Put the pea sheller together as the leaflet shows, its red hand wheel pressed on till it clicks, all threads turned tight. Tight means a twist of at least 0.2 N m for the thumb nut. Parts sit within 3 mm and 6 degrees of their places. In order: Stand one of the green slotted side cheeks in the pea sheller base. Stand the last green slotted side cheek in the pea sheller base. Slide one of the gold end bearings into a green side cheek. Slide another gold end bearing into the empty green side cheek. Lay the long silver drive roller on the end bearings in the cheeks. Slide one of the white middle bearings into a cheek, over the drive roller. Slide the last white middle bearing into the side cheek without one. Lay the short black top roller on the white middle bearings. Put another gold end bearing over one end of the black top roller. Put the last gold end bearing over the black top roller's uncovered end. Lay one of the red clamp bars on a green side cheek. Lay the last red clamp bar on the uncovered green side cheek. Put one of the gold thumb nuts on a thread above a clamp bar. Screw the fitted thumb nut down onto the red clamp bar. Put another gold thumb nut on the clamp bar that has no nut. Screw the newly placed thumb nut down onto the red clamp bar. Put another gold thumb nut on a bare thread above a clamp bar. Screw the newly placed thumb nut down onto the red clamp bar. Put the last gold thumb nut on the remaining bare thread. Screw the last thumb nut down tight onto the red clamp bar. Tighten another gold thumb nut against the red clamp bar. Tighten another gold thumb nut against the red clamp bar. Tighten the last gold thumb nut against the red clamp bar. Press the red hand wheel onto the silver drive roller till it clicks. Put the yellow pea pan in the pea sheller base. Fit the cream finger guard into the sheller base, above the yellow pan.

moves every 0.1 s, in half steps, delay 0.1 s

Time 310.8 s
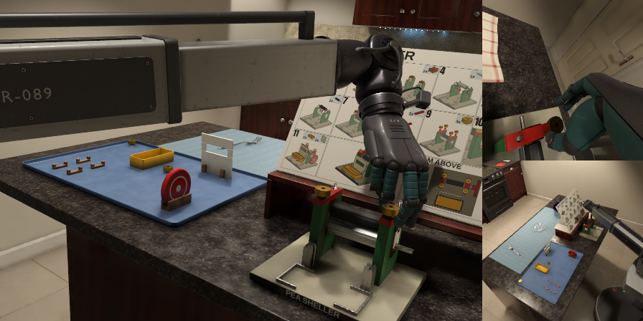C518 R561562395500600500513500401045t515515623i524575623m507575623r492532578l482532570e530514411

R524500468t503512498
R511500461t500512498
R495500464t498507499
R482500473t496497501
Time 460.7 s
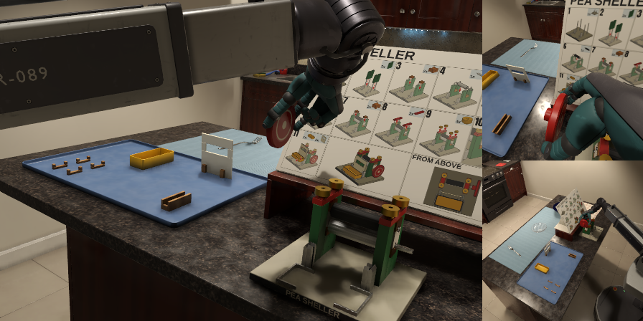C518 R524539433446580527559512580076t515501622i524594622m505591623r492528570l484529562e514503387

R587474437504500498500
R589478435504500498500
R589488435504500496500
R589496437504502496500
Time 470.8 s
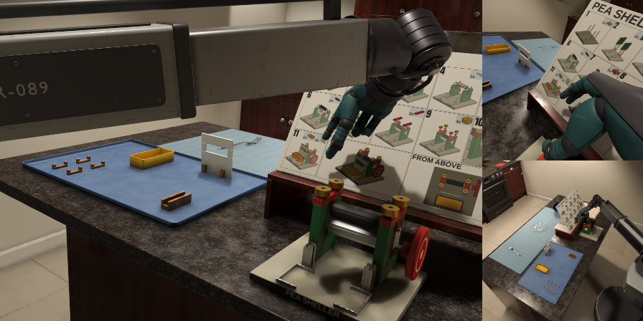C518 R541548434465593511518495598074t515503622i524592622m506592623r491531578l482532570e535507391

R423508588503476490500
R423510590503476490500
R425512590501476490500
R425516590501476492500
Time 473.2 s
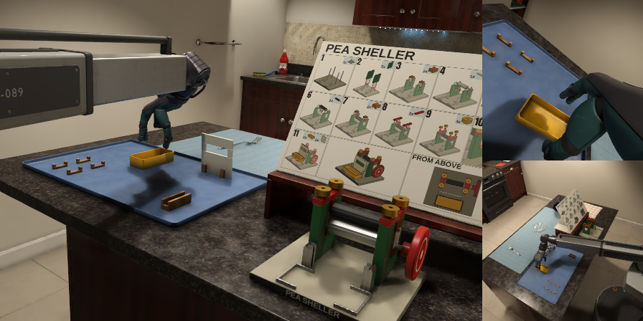C518 R449580539498600499421499561074t515503622i524592622m506592623r491531578l482532570e465530501

R496504504
hold
hold
hold
hold
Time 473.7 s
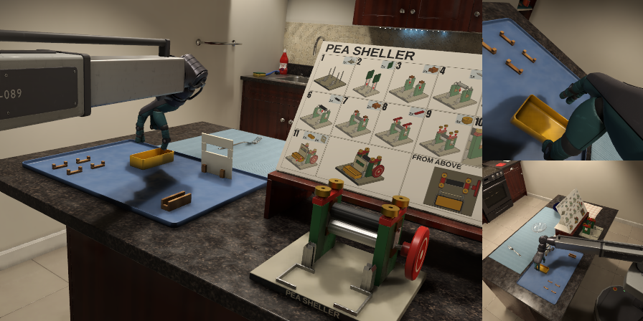C518 R448581541499600500418499558074t515503622i524592622m506592623r491531578l482532570e463531504

R504498498
hold
R504500498
R504500498
hold
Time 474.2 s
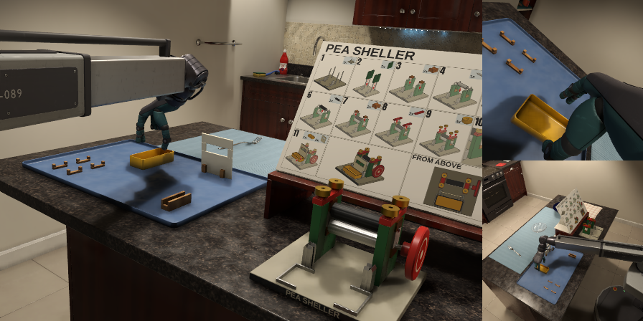C518 R448581540499600500418499558074t515503622i524592622m506592623r491531578l482532570e463531504

hold
R502512498
R502526498
R502536498
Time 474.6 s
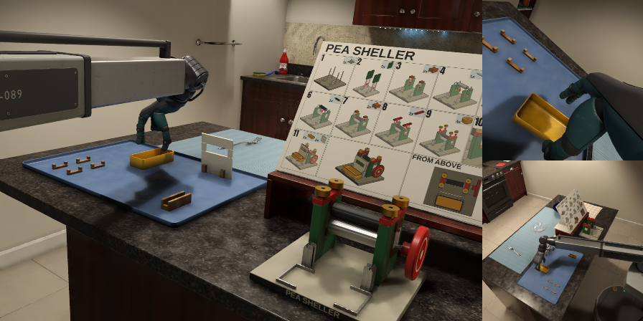C518 R448583540499600500418499558074t515503622i524592622m506592623r491531578l482532570e464532504

R502536500
R502530500
R502524500
R502514498
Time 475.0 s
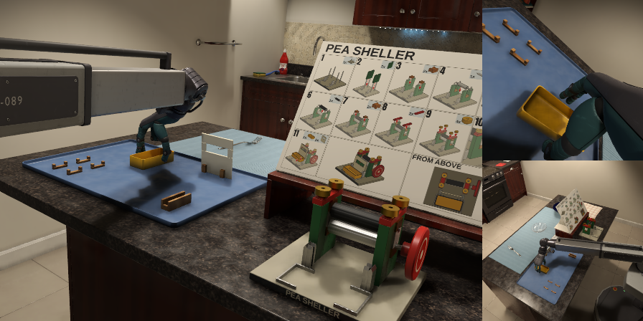C518 R448590540499600500418499558074t515503622i524592622m506592623r491531578l482532570e464538504

hold
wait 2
Rt500503500i500496500m500497499
Rt500506500i500493500m500494499
Rt500509500i500490500m500491500
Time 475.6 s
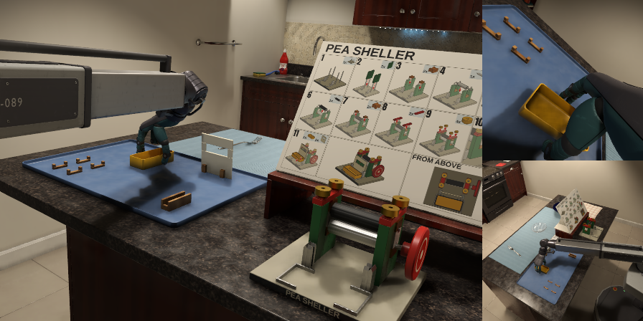C518 R448591540499600500418499558073t515503622i524591623m506591623r491531578l482532570e464540504

Rt500511500m500489500
Ri500492500m500490500
Rt500506500m500495500
Rt500496500i500497500m500499500
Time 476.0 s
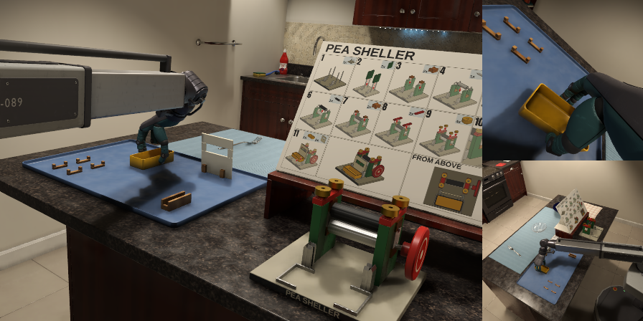C518 R448591540499600500418499558052t515514622i524581623m506580623r491531578l482532570e464540504

Rt500503499i499496500m500497499r500500497l501500498
Rt501510499i499493500m500494499r500499496l502499496
Rt501513499m500494499r500499496
Rt501515498i499490500m500491499r500499496l502499496
Rt501515497m500491498r500499496l502499496
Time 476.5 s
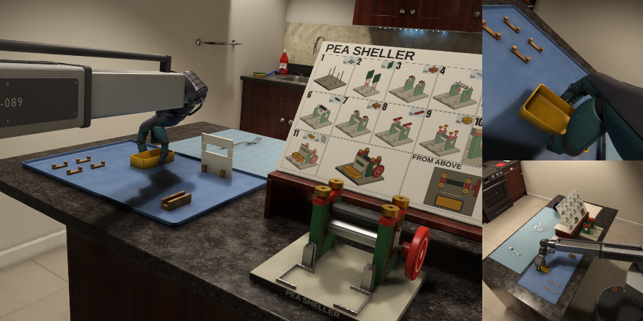C518 R448591540499600500418499558050t515513622i524578623m506578623r492530575l483531567e464540504

Rm500491498r500499496l501499496
Rr500499496l501499496
Rr500499496
Ri500492499l501500502
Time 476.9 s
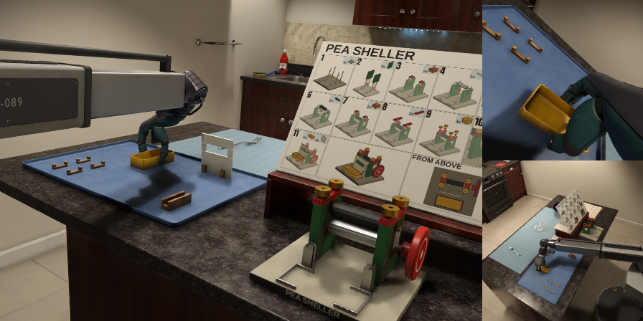C518 R448591540499600500418499558049t515514622i524578623m506578623r492529570l484530561e464540504

hold
hold
hold
hold
Rl501500502
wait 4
R505478492500506500500
R510456479500514500500
R521434456500520500500
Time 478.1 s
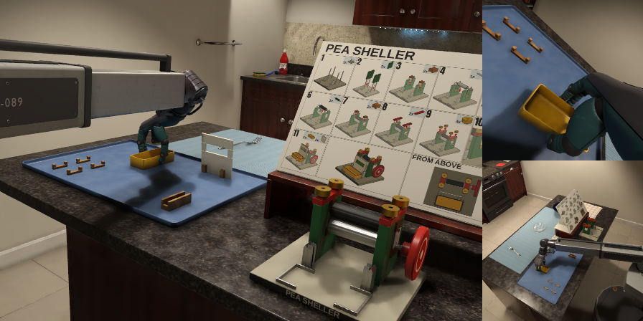C518 R448590540499600500419499559049t515514622i524578623m507578623r492529571l484529562e464539503

R529426434500524500500
R538426417500526500500
R539436409500526500500
R543444404498526500500
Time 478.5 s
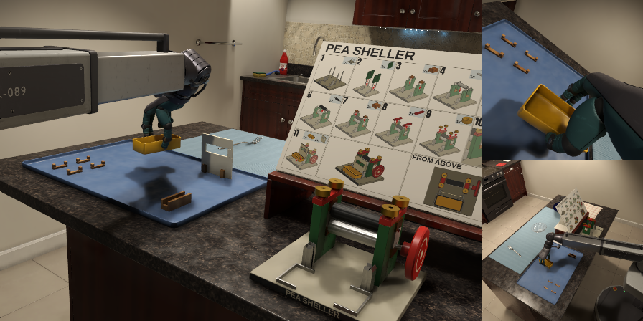C518 R454576527499600501430499572049t515514622i524578623m507578623r492529571l484529562e465526487

R545446402498526500500
R545452402498524500500
R546454400500524500500
R548458400498524500500
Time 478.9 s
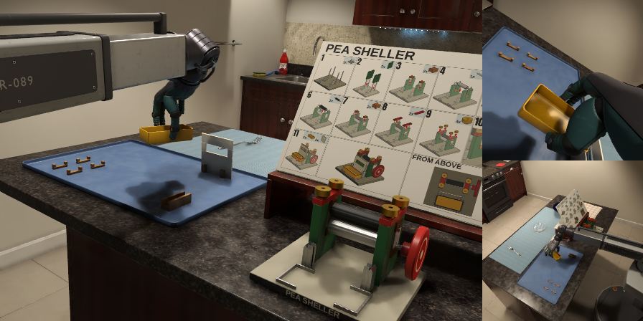C518 R462565507499600501445499583049t515514622i524578623m507578623r492529571l484529562e468517464

R548458400498524500500
R550462398498524500500
R552464398498524500500
R554466397498526500500
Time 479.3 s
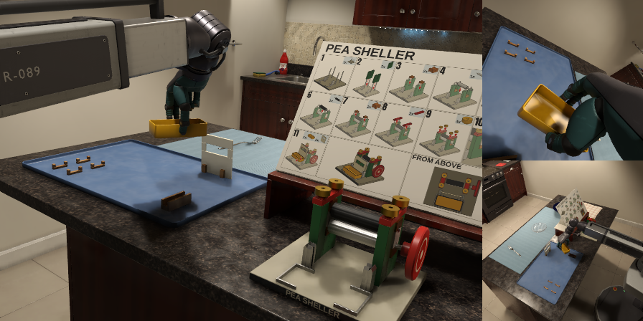C518 R472556487499600501460499592049t515514622i524578623m507578623r492529571l484529562e472510442

R554468399498526500500
R554472399498526500500
R558476397498526500500
R560480399498526500500
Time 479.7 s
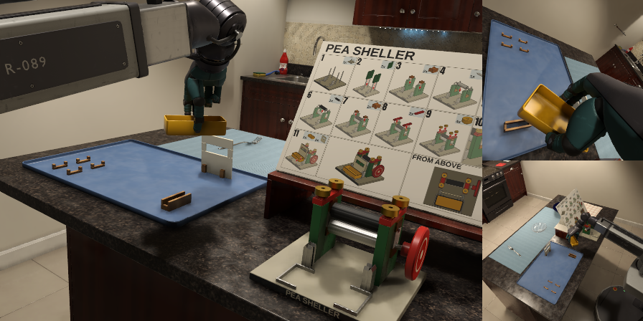C518 R483549465499600501478499598049t515514622i524578623m507578623r492529571l484529562e475505421

R562482399498526500500
R564486399498528500500
R567490403498528500500
R571494402498528498500
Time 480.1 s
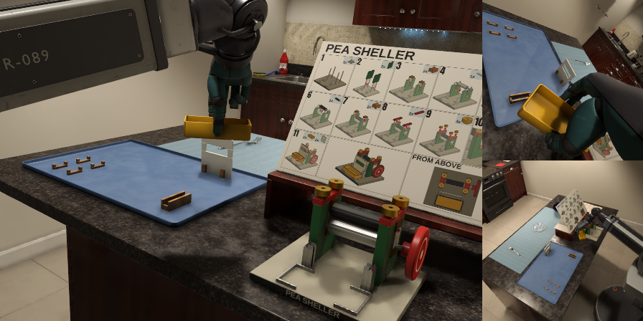C518 R495546444499600501498499600049t515514622i524578623m507578623r492529571l484529562e480502402

R573500404498528498500
R573508406498528500500
R575516408498528500500
R577526410498530500500
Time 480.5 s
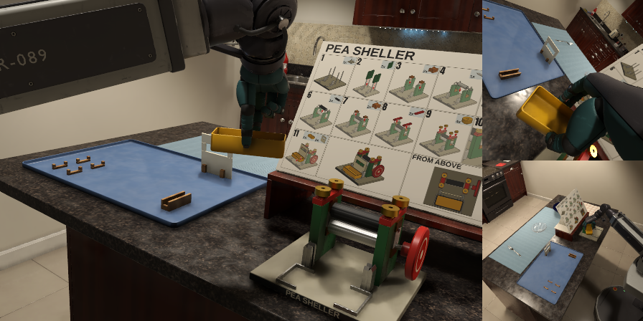C518 R509545424499600501518499598049t515514622i524578623m507578623r492529571l484529562e486502386

R576534414496530500500
R574546418496528498500
R570558424498528498500
R565572433498526498500
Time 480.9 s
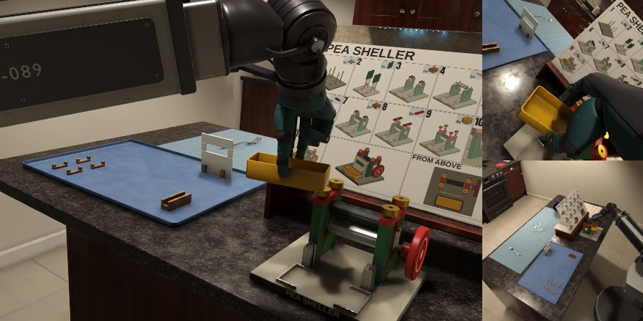C518 R524552406499600500538500592049t515514622i524578623m507578623r492529571l484529562e494507372

R556586442498524500500
R543598457498522500500
R532602469498520498500
R519586482498514498500
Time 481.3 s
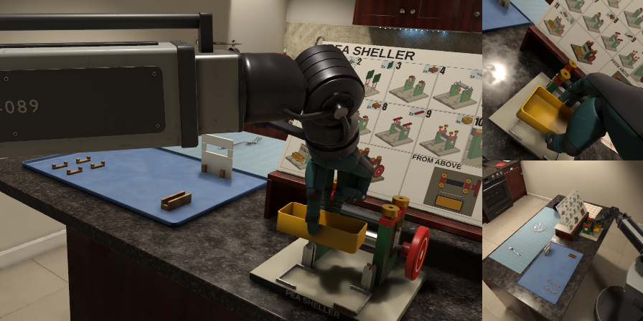C518 R535569394498600501554500584049t515514622i524578623m507578623r492529571l484529562e499521364

R510564493498508498500
R504534500
hold
hold
